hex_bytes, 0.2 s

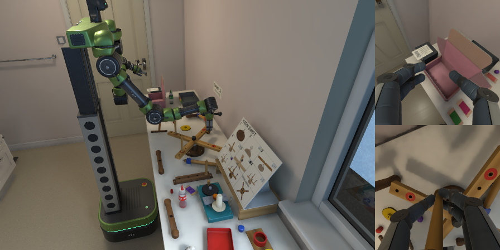R 131 840 1362, 0 100 6, 2 6 -100, 2, tips 0 -10 145, 12 10 147, -12 8 147. L -405 674 2016, 37 64 68, 88 0 -48, 42, tips 0 30 145, 12 -29 147, -12 -29 147. Base. Camera 996, -1 51 86, 100 2 0

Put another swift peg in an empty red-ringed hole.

78261984F7FE7E56D8FFF800800800800800800800800800800800800800800800AAA800800800800800800800800800800800800
